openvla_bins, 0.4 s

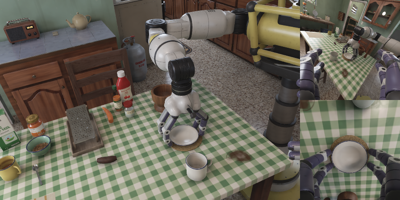R 154 154 1146, 10 82 57, -94 27 -23, 136, tips 30 -81 235, 29 81 235, -29 81 235, -29 -81 235. L 467 55 761, -82 -6 57, 39 -78 48, 202, tips 29 117 235, 29 -117 234, -29 -117 234, -29 117 234. Camera 823, -10 -82 -57

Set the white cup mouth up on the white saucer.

127 118 121 128 128 128 176 128 126 128 128 128 128 128 128 128 128 128 128 128 128 128 128 128 128 255 128 128 128 128 128 128 128 128 128 128 128 128
